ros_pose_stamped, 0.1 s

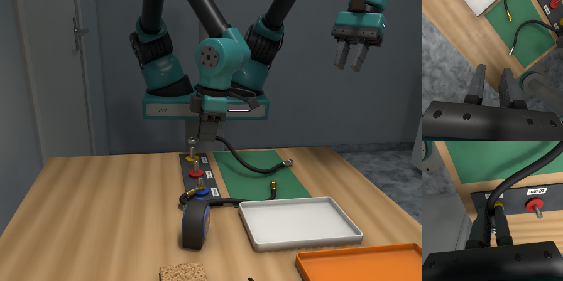R 639 -20 71, 1 -13 -99, 99 17 -1, 11. L 694 279 257, 30 -29 -91, -69 -72 0, 24. Camera 1470 -59 387, -93 6 -37, 5 100 2
right_pose: {position: {x: 0.6391, y: -0.0203, z: 0.0709}, orientation: {x: 0.643, y: 0.763, z: -0.043, w: 0.046}}
right_gripper: {position: 0.0112}
left_pose: {position: {x: 0.6943, y: 0.2789, z: 0.2568}, orientation: {x: 0.907, y: -0.363, z: 0.199, w: 0.081}}
left_gripper: {position: 0.0242}

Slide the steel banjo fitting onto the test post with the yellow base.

right_pose: {position: {x: 0.6393, y: -0.0201, z: 0.0704}, orientation: {x: 0.644, y: 0.763, z: -0.043, w: 0.046}}
right_gripper: {position: 0.0000}
left_pose: {position: {x: 0.6943, y: 0.2787, z: 0.2568}, orientation: {x: 0.907, y: -0.363, z: 0.200, w: 0.081}}
